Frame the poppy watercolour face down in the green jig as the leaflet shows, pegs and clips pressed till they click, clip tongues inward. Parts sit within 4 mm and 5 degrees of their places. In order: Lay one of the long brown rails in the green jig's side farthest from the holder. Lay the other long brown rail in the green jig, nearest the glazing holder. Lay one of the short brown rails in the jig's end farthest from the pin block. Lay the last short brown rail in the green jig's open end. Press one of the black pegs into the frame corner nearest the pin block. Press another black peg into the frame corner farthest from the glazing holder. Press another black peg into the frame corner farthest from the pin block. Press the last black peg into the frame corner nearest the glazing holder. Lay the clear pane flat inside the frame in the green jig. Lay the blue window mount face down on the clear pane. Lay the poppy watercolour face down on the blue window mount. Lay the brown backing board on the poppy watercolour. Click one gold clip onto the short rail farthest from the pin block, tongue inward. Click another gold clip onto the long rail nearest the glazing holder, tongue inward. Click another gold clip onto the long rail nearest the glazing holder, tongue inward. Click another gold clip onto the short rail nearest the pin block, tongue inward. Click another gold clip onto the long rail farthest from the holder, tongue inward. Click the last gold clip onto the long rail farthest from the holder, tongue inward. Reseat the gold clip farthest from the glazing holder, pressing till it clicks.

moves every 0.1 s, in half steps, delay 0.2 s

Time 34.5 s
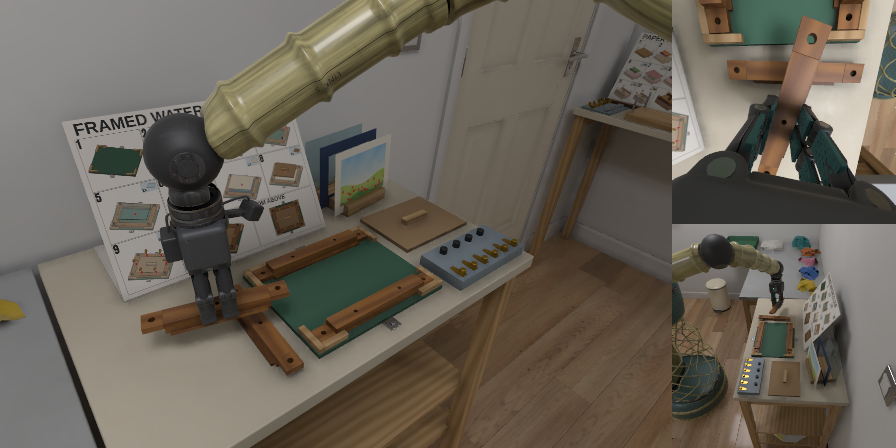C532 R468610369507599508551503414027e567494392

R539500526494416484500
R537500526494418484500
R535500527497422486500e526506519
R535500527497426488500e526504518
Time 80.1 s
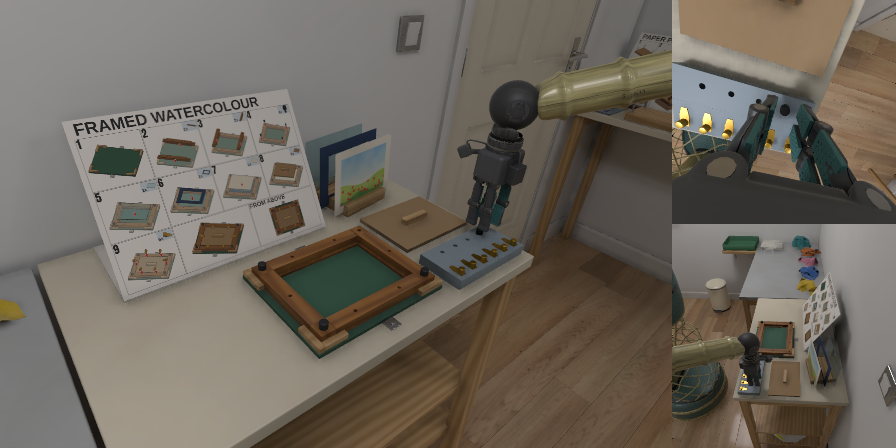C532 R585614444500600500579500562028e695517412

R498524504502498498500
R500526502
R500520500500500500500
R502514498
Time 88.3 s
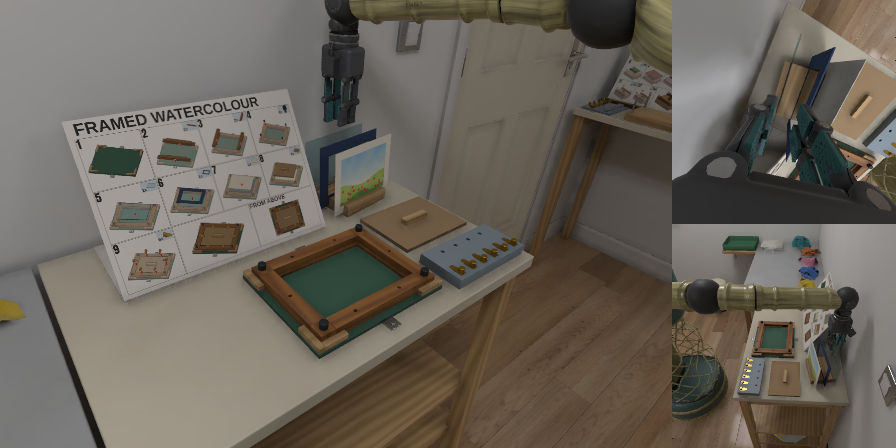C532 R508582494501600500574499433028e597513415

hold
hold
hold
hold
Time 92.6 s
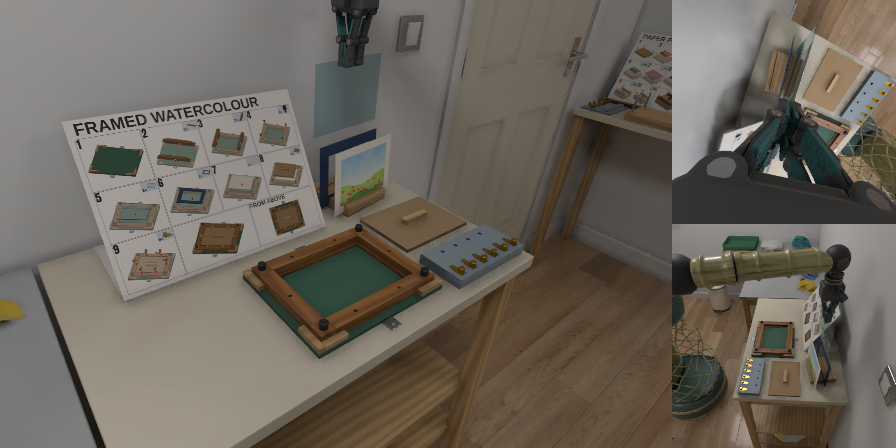C532 R513547478501600501572500431001e613488412

R510530397505506508500
R516534402518504516500e588466491
R524532403526504523500
R522530399531502527500
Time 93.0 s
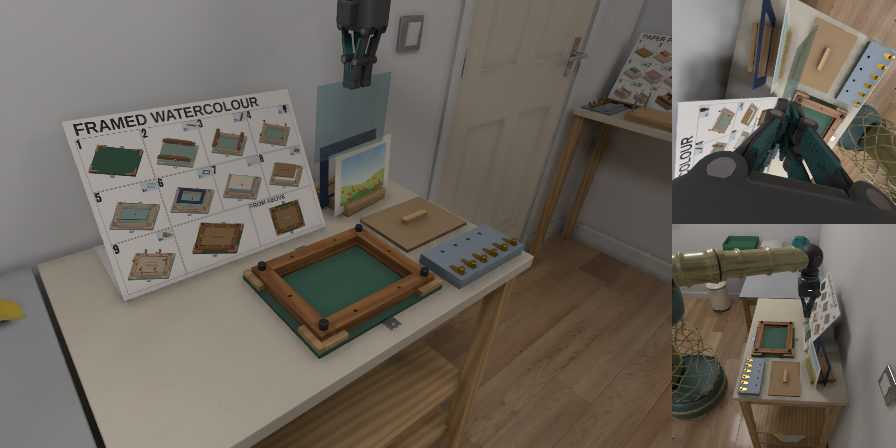C532 R516554453497600506568506427001e634479411

R520538399533502529500
R518548404531502529500
R515552408529502527500
R514554414529502525500
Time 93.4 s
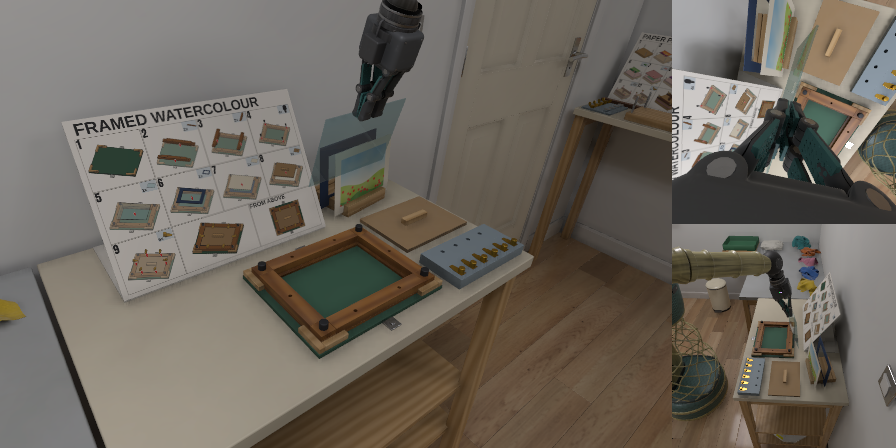C532 R521562432478593530562537431001e650472407

R510558419529502525500e492496499
R506560423529502525500e477520514
R505564425529502525500e460538526
R501572430529502525500e435552531
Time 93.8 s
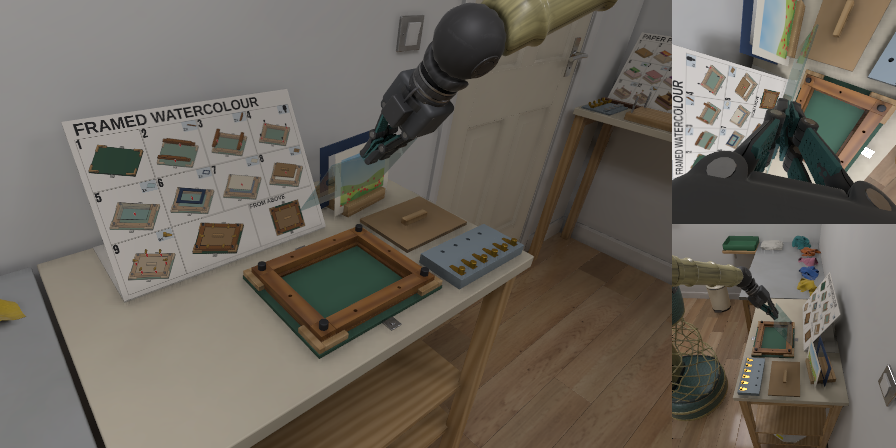C532 R524574414461577550551563442001e649472407

R497576430529500525500
R494572436526500523500
R490568445524502522500
R494560456520502518500
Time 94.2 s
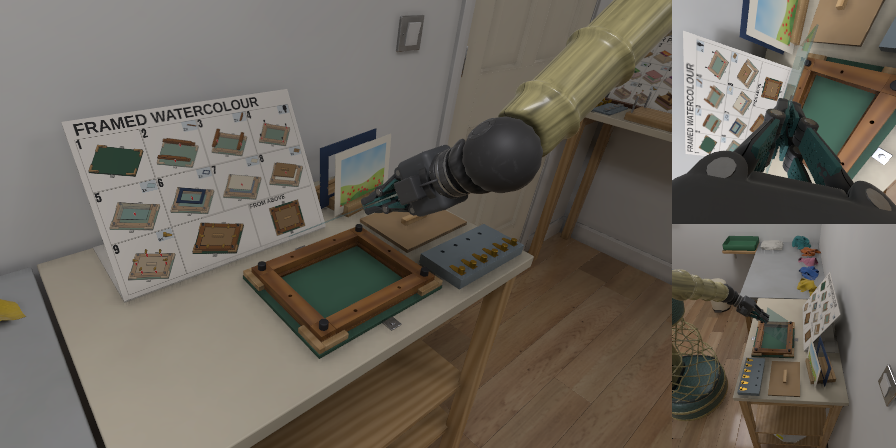C532 R525588401450559563539580455001e638482413

R495548468515500513500
R498536482509500507500
R499526490504502504500
R500518496
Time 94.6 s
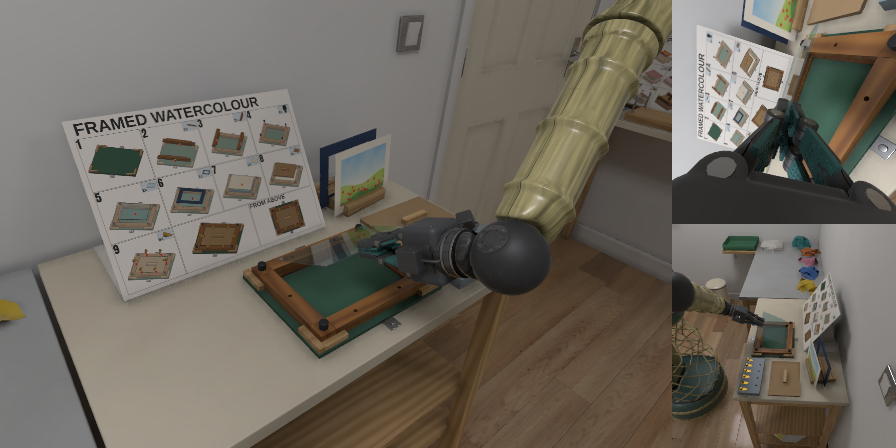C532 R524601390443542570527591467001e620498417

R498510500
hold
R500500500
hold
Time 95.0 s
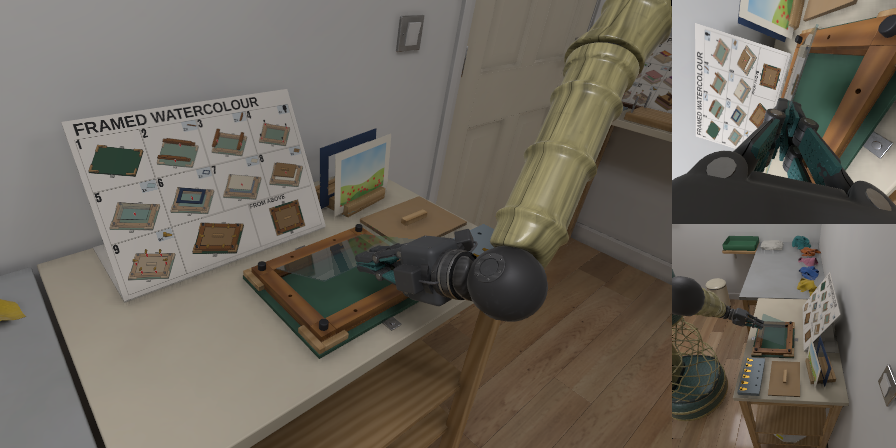C532 R523605389443540572525592469001e615503418

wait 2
R502500500
R502500500502500502500
hold
R500500500500500500500
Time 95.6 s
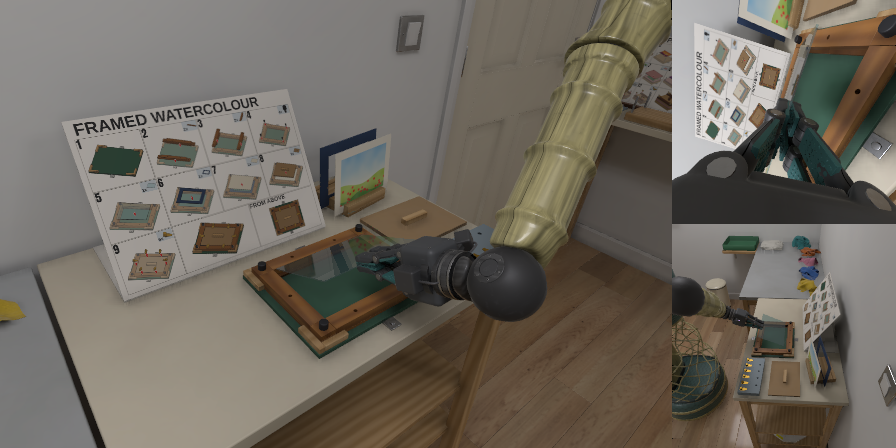C532 R524605389443540572525592469001e615503418

hold
hold
R503512506501500506500
R505526512501498510500
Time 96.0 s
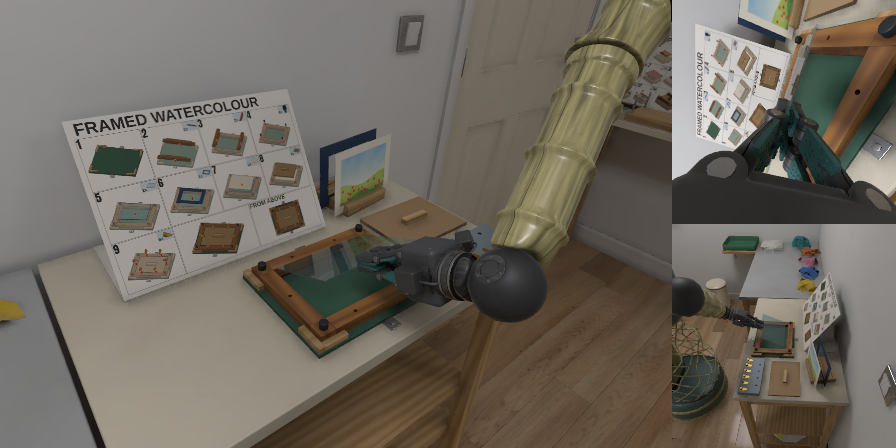C532 R524605390443540572525592469001e615503418

R501530510501498508500
R499524506500500504500
R500514504502500504500
R503508506504500502500
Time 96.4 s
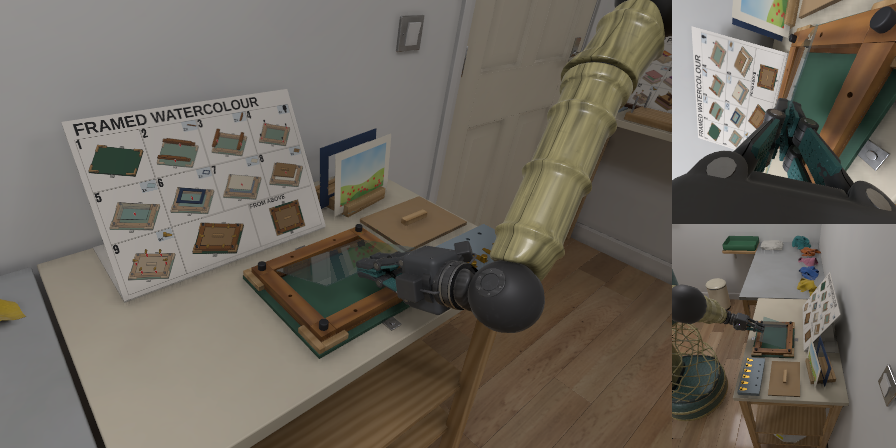C532 R524610392440537571520593469001e616508419

R500510504508500499500
R494516501510500497500
R492516501508502499500
R494514501
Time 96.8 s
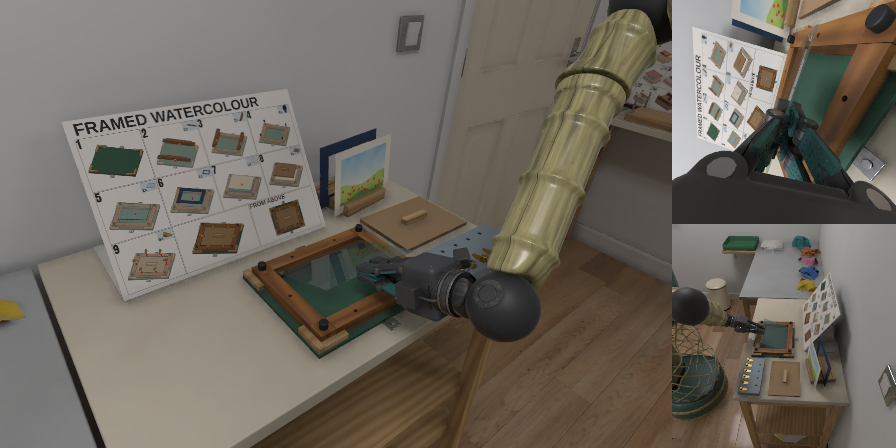C532 R524613393440533573520594473001e614511419

R498512500504500502500
R498506500504498504500
R498502500
R498502500500500500512
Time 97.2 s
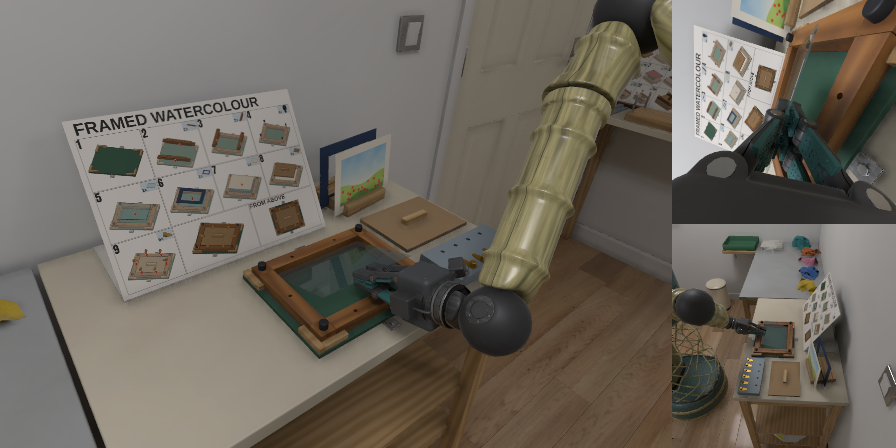C532 R523616393440530574519595477001e610515419

hold
R498500500
hold
R500500500498500498500
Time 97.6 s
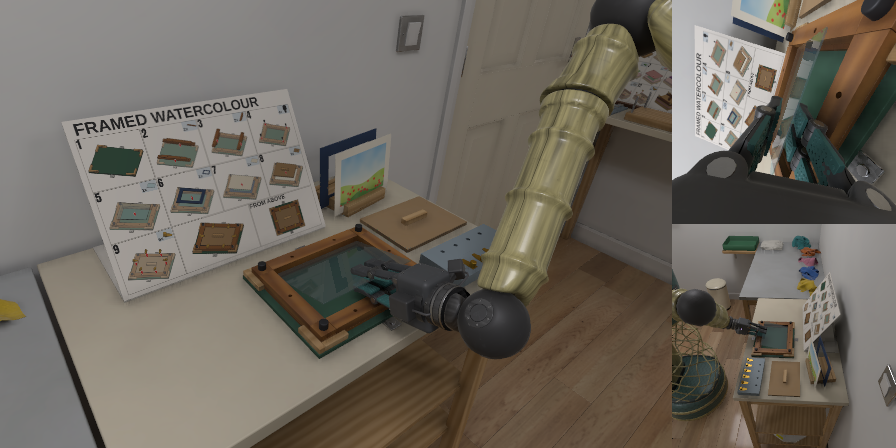C532 R523616393440530574519595477018e609515419

R500504500482500486500
R500506502465500473500
R498502500458500466500
R498502500456500464500
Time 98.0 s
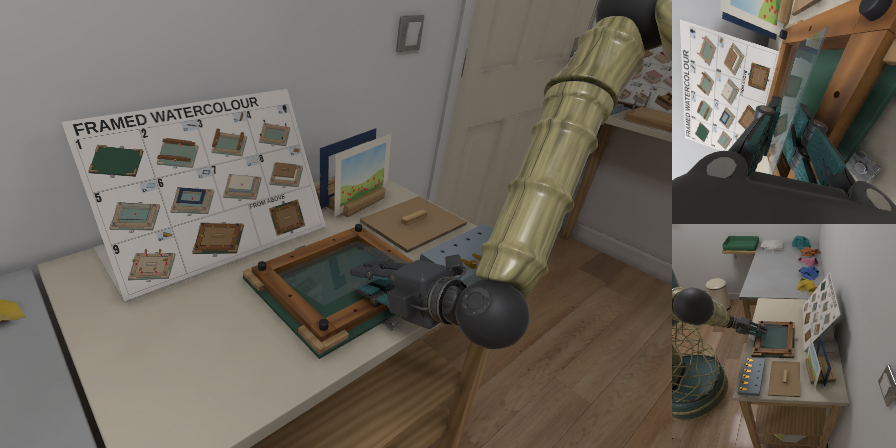C532 R523617393443540571526591469018e611513419

R498498498454500464500
R502496498454500466500e528428481
R504494496459500470500
R503494494465500471500
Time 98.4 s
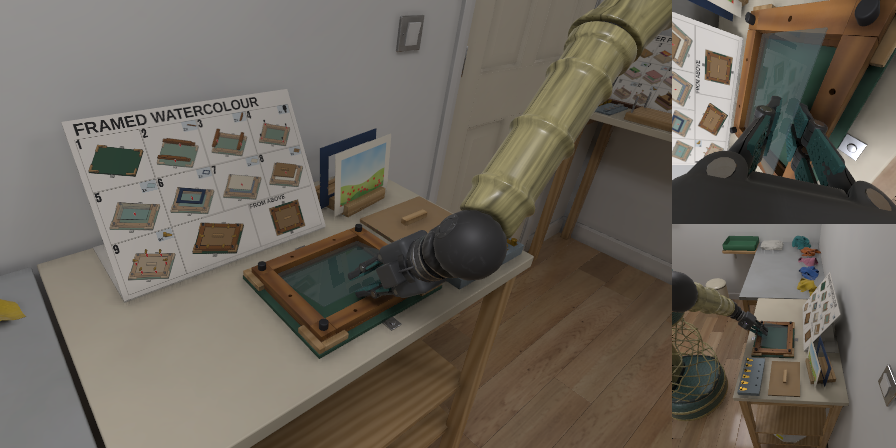C532 R523618393461577550549564440018e620494416

R503496494470500477500
R503496494476500480500e501474490
R505494493480500484500
R501492494485500487500
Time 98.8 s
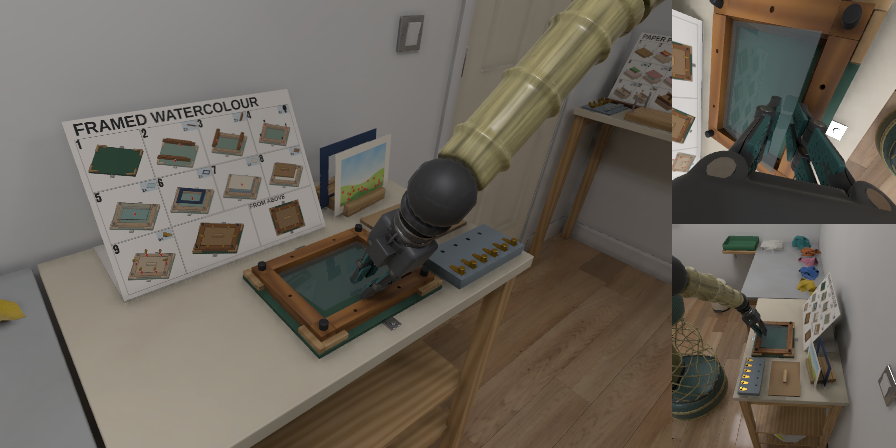C532 R524617392476592532558540428018e621485412

R500494496491500493500
hold
hold
R500500500
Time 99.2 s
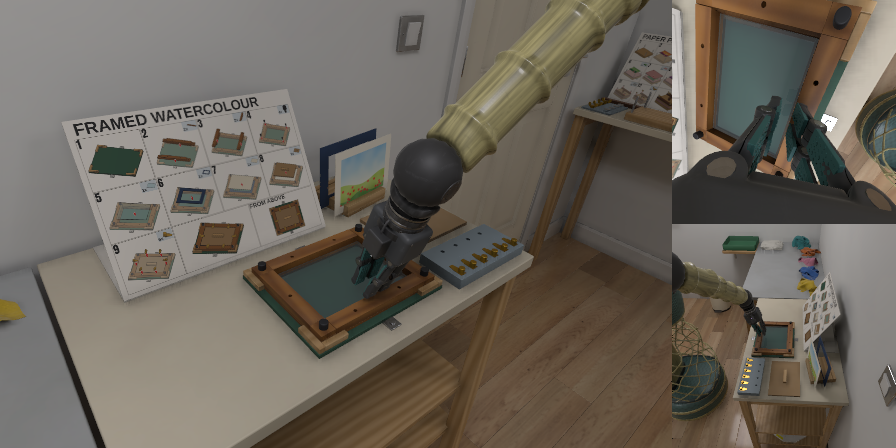C532 R524616391481595525560531426018e620483411

hold
hold
R500478500
R501458506498498500500
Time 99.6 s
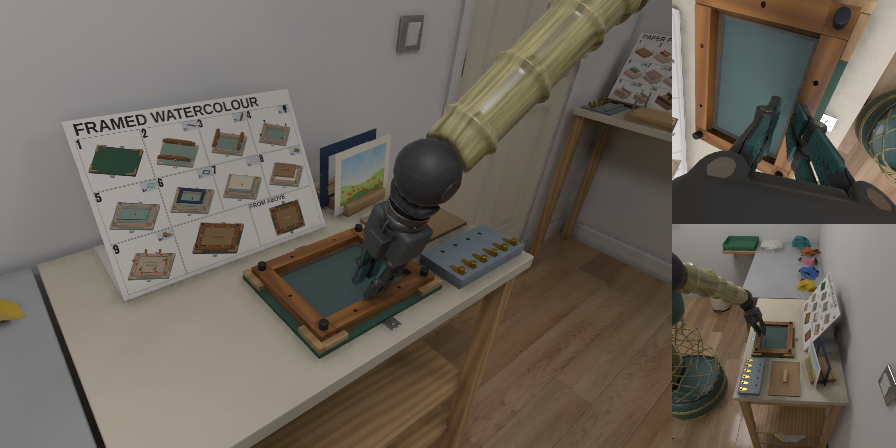C532 R524616391481595525560531426018e620483411

R503442532498498498500
R504438562495496494500
R505442586493496493500
R506448598493496493500
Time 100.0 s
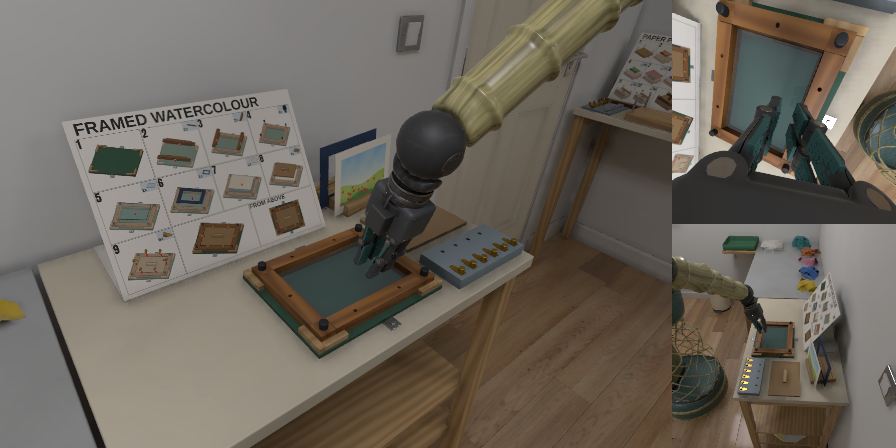C532 R525606396482596523561529426018e625478410

R504454602493494491500
R498456603493494491511
R496460605493496493500
R496464605493496495510
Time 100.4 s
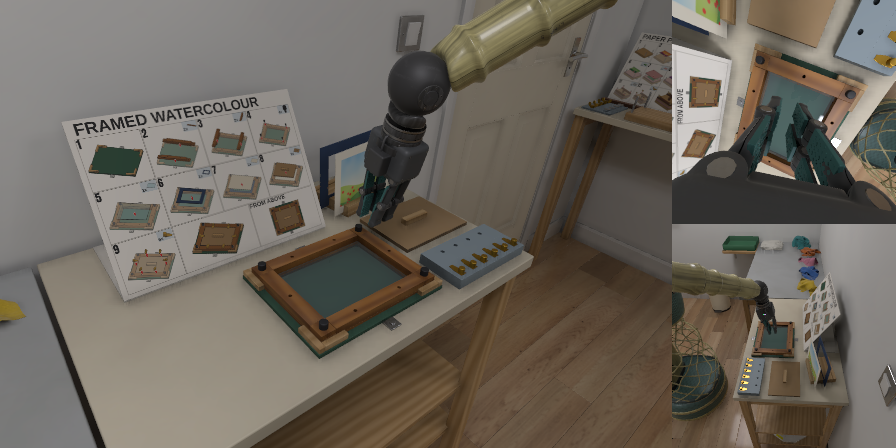C532 R525595417487598517565521427018e636478410

R497468607493496493500
R493470607495496492500
R488474606495496494500
R486478606495496494500
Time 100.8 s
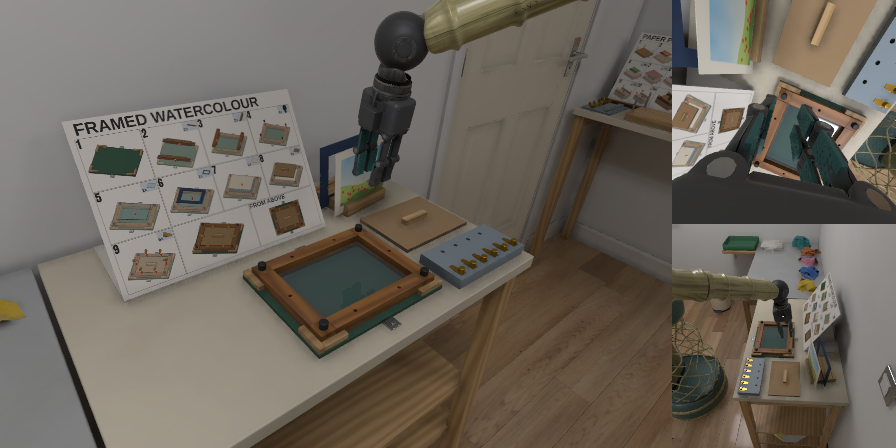C532 R524586443493599510569512429030e638484414

R487480608495494492500
R487482608495494492500
R484486606495496494500
R482490600496498496500
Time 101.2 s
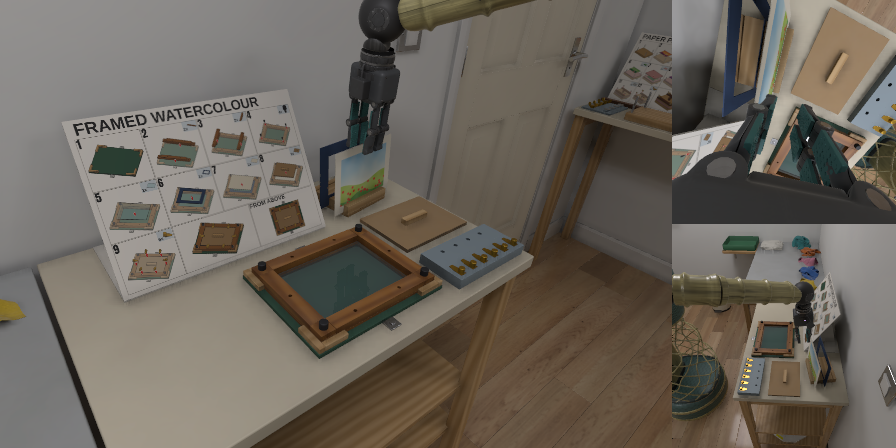C532 R521581467497600504572504431030e628492416

R484498584498498496500
R486506566500498496500
R492514537
R497518514
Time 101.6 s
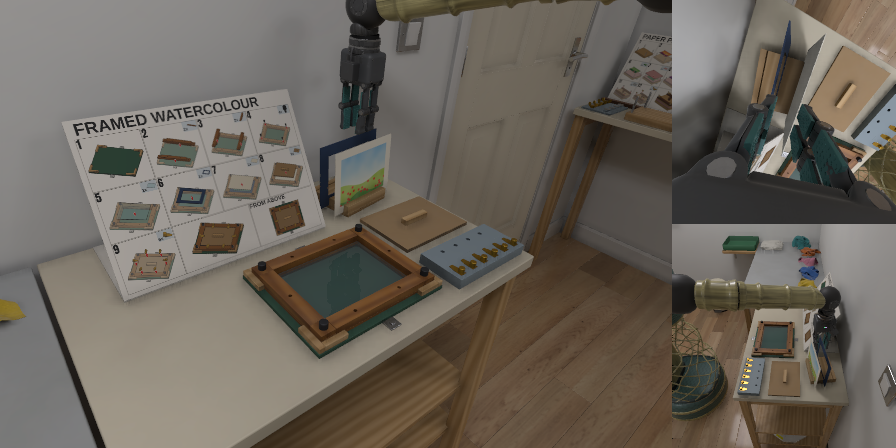C532 R517580484500600500574500433030e617500417

R500514502502500500500
R500510500
R498506498
hold
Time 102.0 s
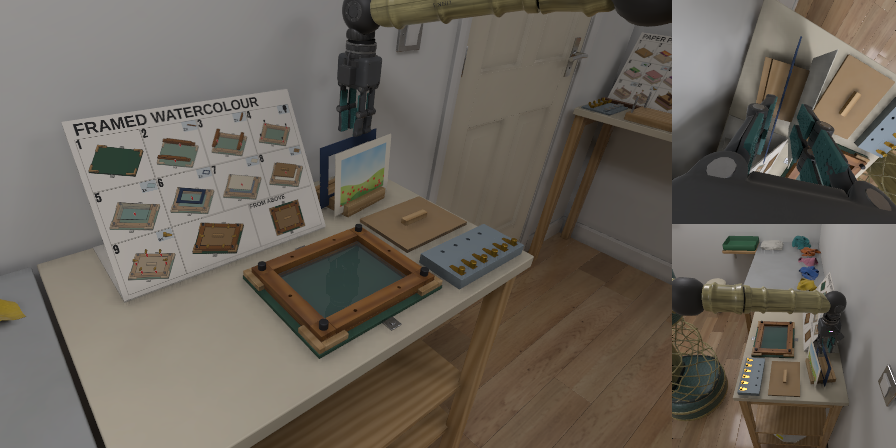C532 R517584488500600500574500433030e612504417

hold
hold
R502498500
hold
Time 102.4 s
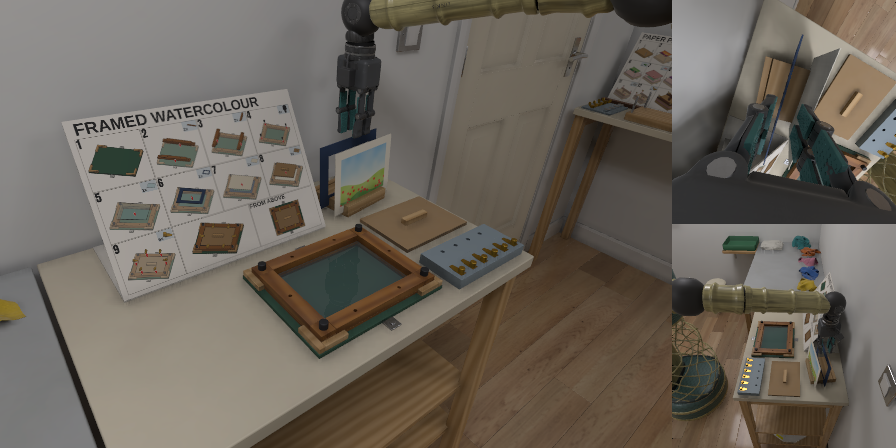C532 R517584488500600500574500433030e612504417

hold
hold
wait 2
R498500498
R496500498
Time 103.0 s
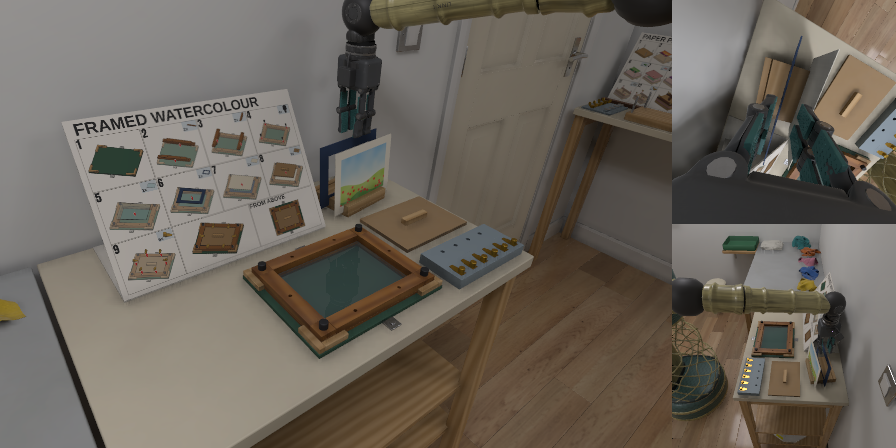C532 R517584488500600500574500433030e612504417

hold
hold
hold
R498518496
R493534495500498498500
